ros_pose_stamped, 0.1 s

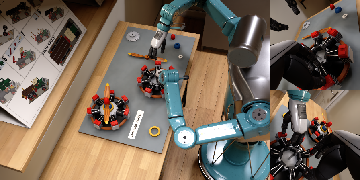R 497 -198 214, 0 0 -100, 66 76 0, 40, tips 15 19 125, 21 74 125, 4 74 126. L 476 -76 116, 0 0 -100, -41 91 0, 29, tips 15 -25 124, 21 -69 126, 4 -69 126. Base. Camera 491 908 1427, 8 -59 -81, -100 -3 -7
right_pose: {position: {x: 0.4965, y: -0.1979, z: 0.2141}, orientation: {x: -0.350, y: -0.937, z: 0.000, w: 0.002}}
right_gripper: {position: 0.0399}
right_thumb: {thumb_x: 0.0153, thumb_y: 0.0190, thumb_z: 0.1248}
right_index: {index_x: 0.0215, index_y: 0.0738, index_z: 0.1253}
right_middle: {middle_x: 0.0040, middle_y: 0.0741, middle_z: 0.1256}
left_pose: {position: {x: 0.4758, y: -0.0765, z: 0.1158}, orientation: {x: 0.212, y: -0.977, z: 0.000, w: 0.001}}
left_gripper: {position: 0.0290}
left_thumb: {thumb_x: 0.0154, thumb_y: -0.0247, thumb_z: 0.1238}
left_index: {index_x: 0.0212, index_y: -0.0688, index_z: 0.1257}
left_middle: {middle_x: 0.0037, middle_y: -0.0685, middle_z: 0.1257}
base: {forward: 0.0000, left: 0.0000, turn_left: 0.000}

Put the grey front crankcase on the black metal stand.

right_pose: {position: {x: 0.4978, y: -0.1983, z: 0.2137}, orientation: {x: -0.350, y: -0.937, z: 0.000, w: 0.002}}
right_gripper: {position: 0.0395}
right_thumb: {thumb_x: 0.0150, thumb_y: 0.0190, thumb_z: 0.1244}
right_index: {index_x: 0.0214, index_y: 0.0737, index_z: 0.1252}
right_middle: {middle_x: 0.0040, middle_y: 0.0742, middle_z: 0.1255}
left_pose: {position: {x: 0.4762, y: -0.0756, z: 0.1030}, orientation: {x: 0.212, y: -0.977, z: 0.000, w: 0.001}}
left_gripper: {position: 0.0281}
left_thumb: {thumb_x: 0.0145, thumb_y: -0.0248, thumb_z: 0.1243}
left_index: {index_x: 0.0212, index_y: -0.0689, index_z: 0.1256}
left_middle: {middle_x: 0.0037, middle_y: -0.0686, middle_z: 0.1257}
base: {forward: 0.0001, left: -0.0001, turn_left: 0.000}
